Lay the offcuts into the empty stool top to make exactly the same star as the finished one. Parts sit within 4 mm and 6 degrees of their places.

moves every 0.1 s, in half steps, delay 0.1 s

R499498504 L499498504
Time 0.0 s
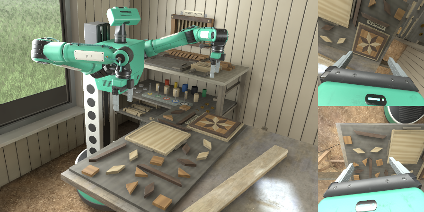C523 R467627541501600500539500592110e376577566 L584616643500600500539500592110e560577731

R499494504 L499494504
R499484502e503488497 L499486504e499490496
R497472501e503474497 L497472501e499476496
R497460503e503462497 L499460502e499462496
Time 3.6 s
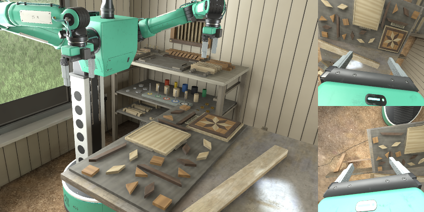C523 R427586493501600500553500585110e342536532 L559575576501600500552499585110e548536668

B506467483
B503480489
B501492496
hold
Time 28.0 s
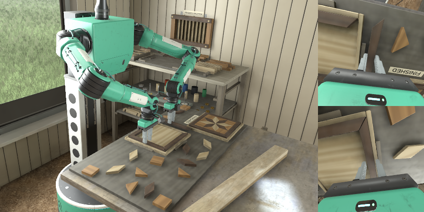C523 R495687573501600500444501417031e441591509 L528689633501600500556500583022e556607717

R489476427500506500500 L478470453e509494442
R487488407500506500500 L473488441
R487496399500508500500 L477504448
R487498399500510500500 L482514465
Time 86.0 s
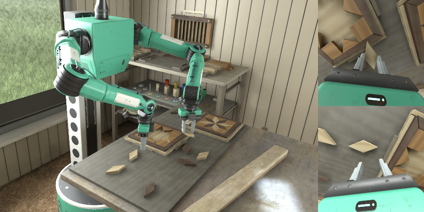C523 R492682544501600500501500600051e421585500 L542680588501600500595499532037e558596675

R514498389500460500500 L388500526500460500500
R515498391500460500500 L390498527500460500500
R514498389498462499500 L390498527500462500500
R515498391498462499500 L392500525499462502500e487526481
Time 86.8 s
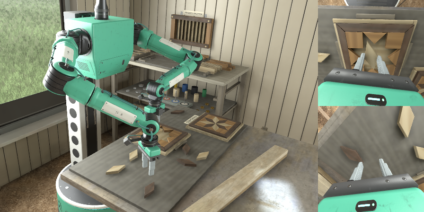C523 R499682496501600501447500585051e415584498 L500682597501600501564499577037e553606669

R511516430498464499500e525518508 L478522508499478502500
R506526456498466499500 L492518504
R503516480498478499500 L499508502
R500504494
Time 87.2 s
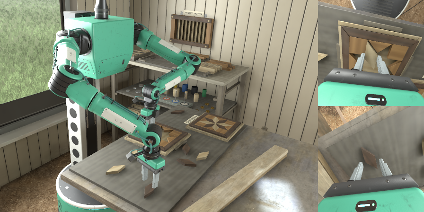C523 R500687484500600501429500571051e419588500 L497686597500600501556499583037e552610669

R499498502
hold
R499498504
hold
R499496504 L501500503
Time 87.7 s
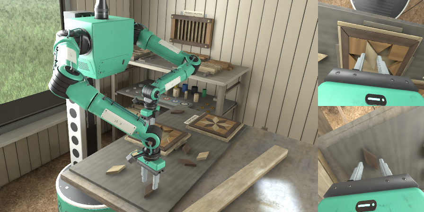C523 R500687484501600500429500570051e419588500 L497686597501600501556499583037e552610669

R501496504
hold
L501498503
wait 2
L499502502
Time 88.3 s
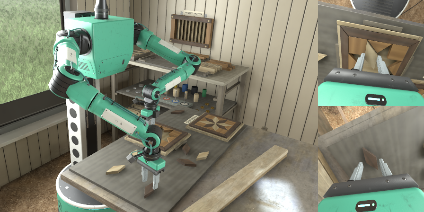C523 R501687484501600500429500570051e419588500 L497686598501600501556499583037e552610669

L499504502
L499508502
R499498504 L499510502
R499510504 L499512504
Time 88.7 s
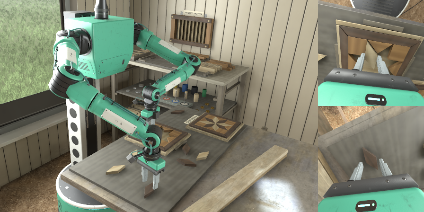C523 R501687484501600500429500570051e419588500 L497688597501600501556499583037e551611669

R497522501 L499510504
R499524502
R499516502
R499508504 L501500503
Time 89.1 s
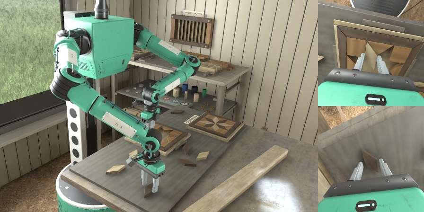C523 R500692484501600500429500570051e420591500 L497689598501600501556499583037e551612669

hold
hold
R499496502498500499483 L499498502498500499510
L499498502498500499507
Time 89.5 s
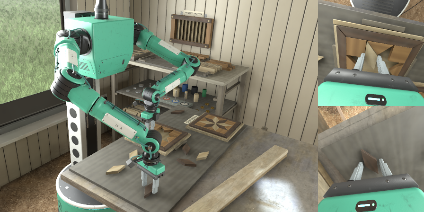C523 R500692484501600500429501570042e420591500 L497690598501600500556499583047e551612669

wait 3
R499498502500500500494
hold
hold
R499474502 L499488502
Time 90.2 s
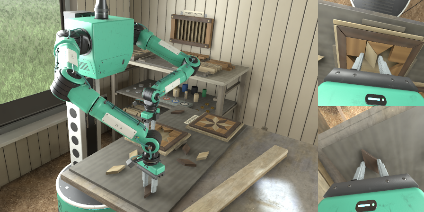C523 R500692484501600500429501570037e420591500 L497690598501600500556500583044e551612669

R500450506 L501476503
R501440523500502500500e492466493 L514460509500506500500
R499446548500506500500 L532450517500512500506
R498464577500508500500 L560460528500518500500e530454544
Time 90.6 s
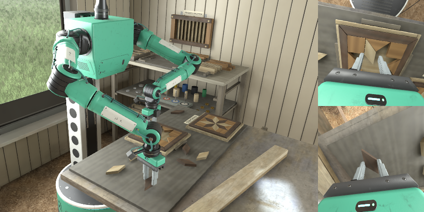C523 R500682489501600499430501572037e417584499 L501682599501600500559500580050e554607672

R498482602502510501500 L583476536500524500500e531452559
R498492615501514503500 L596488542500528500500
R498496615499516502500 L596494542500532500500
R498498615500518500500e523498506 L597496543500536500500
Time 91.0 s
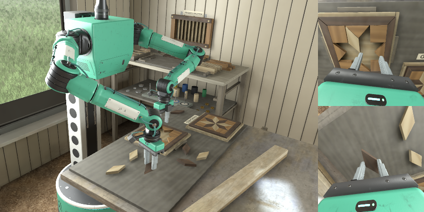C523 R500679512500600499438501578037e417582499 L520679607501600500574500567050e560599687

R498498615501520498500e531500508 L596496540500536500500
R499498616502522501500e537502510 L597496543501536498500
R498500613502524501500 L596498542501534498500
R498498613500526500500 L592496539500530500500
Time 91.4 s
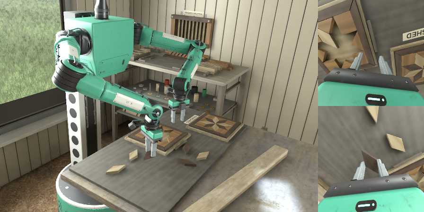C523 R500680536501600500451501587037e424582500 L541678616501600500589499545050e562592701

R498498615500526500500 L587496537500526500500
R496498613500524500500e556514523 L574496531500520500500e501482530
R496498613500522500500e559514526 L559498524501516498500
R499498611500518500500e563518532 L533498515501510498500
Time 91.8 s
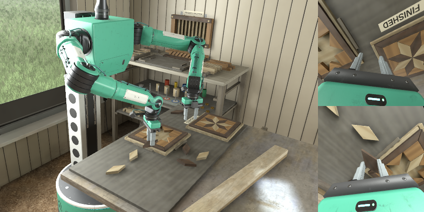C523 R499679560501600499467501595037e435585505 L557678623500600500595500530050e562589709

R497500611502516501500e562526535
R497500604502514501500e559524537
R497504592501512498500e555524537
R499512567501510498500
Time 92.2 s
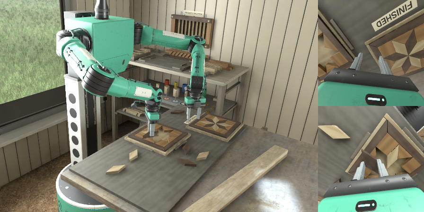C523 R499680582501600500478501597037e448590513 L558678624501600500596499529050e562588710

R497520547
R497520522500504500500
R496518505500502500500
hold
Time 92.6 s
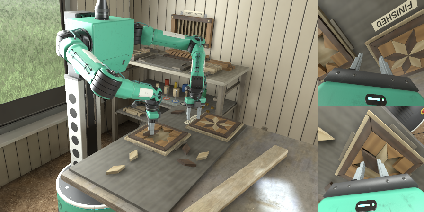C523 R499684588501600500481500598037e452595516 L558678624501600500596499529050e562589710

R498502499
hold
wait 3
R497500497 L496498499
hold
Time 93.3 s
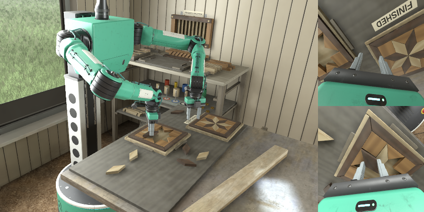C523 R499685588501600500481500598037e451595516 L558678624501600500596499529050e562589710

L496498499
R498498499
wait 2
R498502499
R498504499
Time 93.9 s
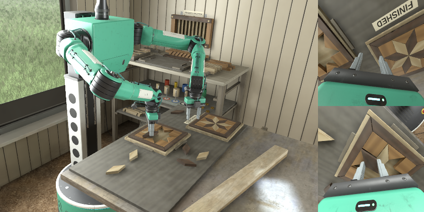C523 R499685588501600500481500598037e451595516 L558678623501600500596499529050e562589710

R497508501
R497512501
R497512501
R497510501
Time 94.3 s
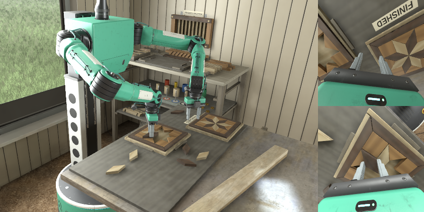C523 R499687588501600500481500598037e451597517 L558678623501600500596499529050e562589710

R498506499
R498502499500500500510
R498500499500500500507
hold
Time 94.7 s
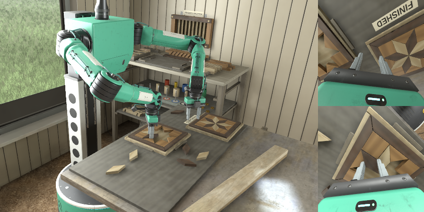C523 R499689588501600500481500598047e451597517 L558678623501600500596499529050e562589710

hold
hold
hold
R499488502 L490500467
R497478497500500500506 L482502433
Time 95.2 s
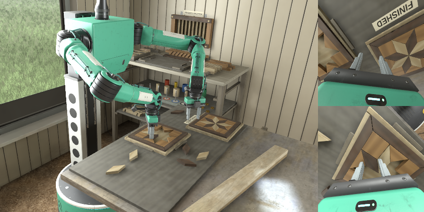C523 R499688588501600500481500598044e451597517 L558678621501600500596499529050e562589707

R485470474 L475506410
R472468451e457468465 L473508398e494516397
R459478427500498500500e437466454 L470506393e487516392
R450490410e418470449 L471504389e480518388
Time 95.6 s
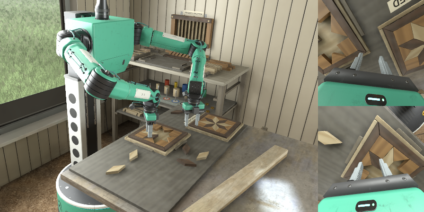C523 R494683578501600500480500598050e443591510 L553680600501600501596499529050e561593687

R446496402500498500500e407476450 L473506392e473520396
R448498403500496500500e404478458 L474508394e467522396
R448498403500496500500e404478464 L474510401e463520403
R448498403500496500500e404478470 L477514410e459522408
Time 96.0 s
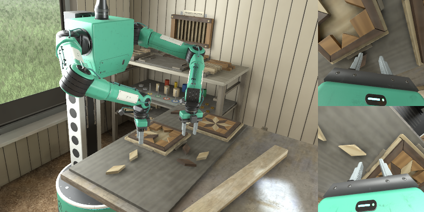C523 R483682557501600500478500598050e422586500 L548682577501600501596499529050e555597664

R447500405500496500500e408480478 L484522434e463522433
R450498403498496499500 L489528456
R449498405497496501500 L496518482
R451498408 L499506497
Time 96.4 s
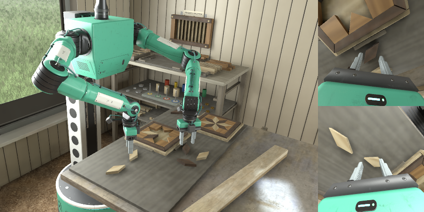C523 R472682535501600500475501597050e401582496 L545687566501600501596499529050e549601654

R452500410500498500500
R456506418500498500500e437490500
R466516436e466494501
R480524460
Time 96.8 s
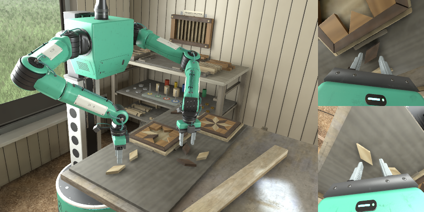C523 R463684518501600500474500596050e387580496 L545687566501600500596499529050e549601654

R489518482
R495506496498498499500
hold
hold
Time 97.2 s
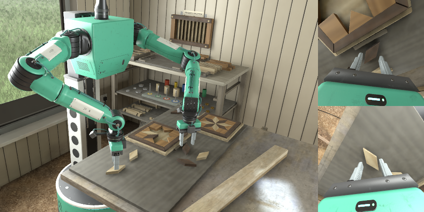C523 R462687515501600499473501596050e386580496 L545687566501600500596499529050e549601654

hold
hold
R501498504
R503498505 L501498504
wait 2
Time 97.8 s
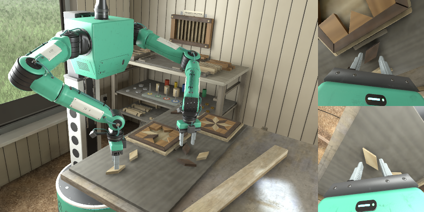C523 R462687515501600499473501596050e387580496 L545687566501600500596499529050e549601654

hold
L499512502
L499526502
L499528504
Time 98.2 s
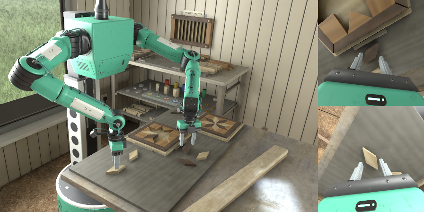C523 R462687515501600499473501596050e387580496 L545689566501600500596499529050e548602654

L499518504
L499508502
hold
L499498502
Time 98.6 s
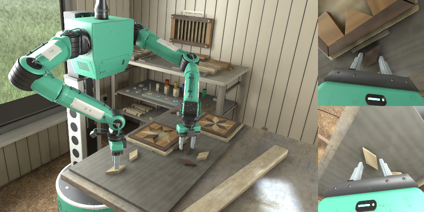C523 R462687515501600499473501596050e387580496 L545693566501600500596499529050e547604653

L499498502500500500483
hold
hold
hold
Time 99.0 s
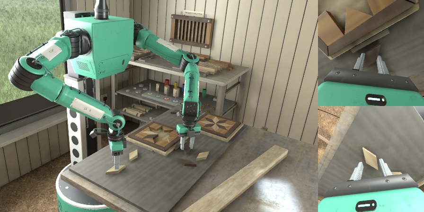C523 R462687515501600499473501596050e386580496 L545693566501600501596499529037e547604653

L499494504
L499474504498500499494
L499452504498498499500
L489444513500494500500e516466514
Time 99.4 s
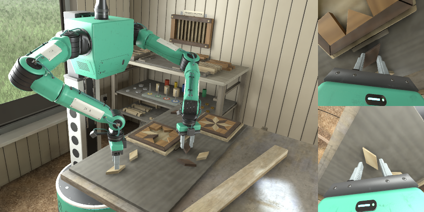C523 R462687515501600499473501596050e386580496 L545688567501600500596499529037e549602655

L474450527502488501500
L453464547500482500500
L435480563499478502500
L428492571499472502500e518496540
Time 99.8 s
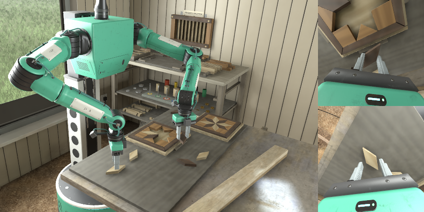C523 R462687515501600499473501596050e387580496 L536680575501600500591499541037e554597662

L425498572502468501500
L426500570502464501500
L426500570500462500500
L428498571500464500500
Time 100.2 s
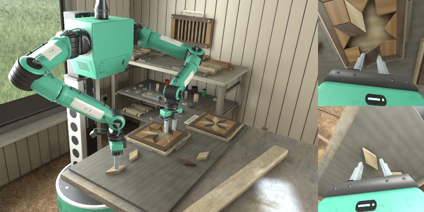C523 R462687515501600499473501596050e386580496 L520680590502600500578499563037e556598670

L428500571499466502500e503516528
L434502565501470503500e501516522
L444506553502474501500e501518517
L460514539500480500500
